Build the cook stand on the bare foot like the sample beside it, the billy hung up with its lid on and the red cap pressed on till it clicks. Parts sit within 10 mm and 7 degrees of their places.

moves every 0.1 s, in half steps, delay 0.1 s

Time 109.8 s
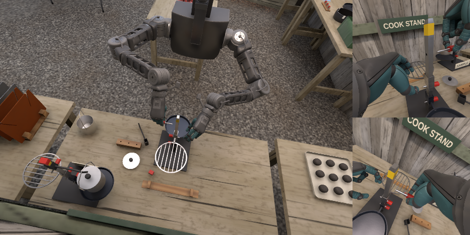C557 R495687362513599498482500402004t515534624i516559626m507545563r490543556e435657455 L527705356448584484518530594046t515484624i523423625m506423625r490460566e635695429

R498500501499500498500
hold
hold
R502500499
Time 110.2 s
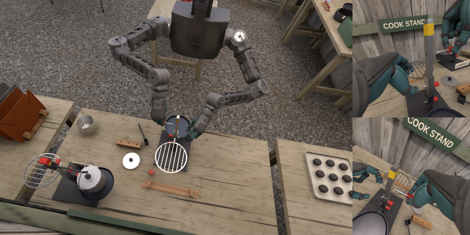C557 R495687362514599497482500402004t515534624i516559626m507545563r490543556e434657455 L527705356447584484518530594046t515484624i523423625m506423625r490460566e635695429

R505500497501502502500
R510500497501504502500
R511498496
R510500497500504500500
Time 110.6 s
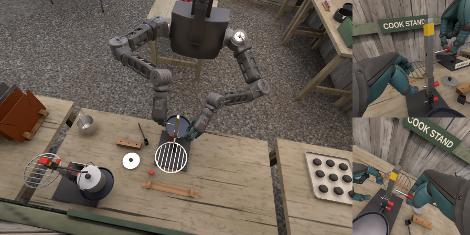C557 R497687361513599497480500402004t515534624i516559626m507545563r490543556e436656454 L527705356448584484518530594046t515484624i523423625m506423625r490460566e635695429

R511500498
R509500499
R506500499
R504500500
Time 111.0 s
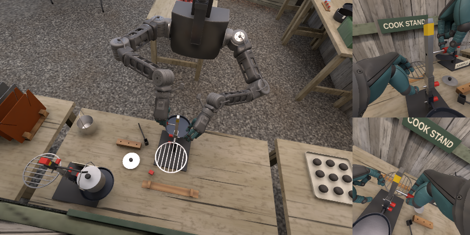C557 R499687361513599497479500402004t515534624i516559626m507545563r490543556e438656453 L527705356448584484518530594046t515484624i523423625m506423625r490460566e635695429

R506500499
R508500498t502511497
R511500498
R511500498
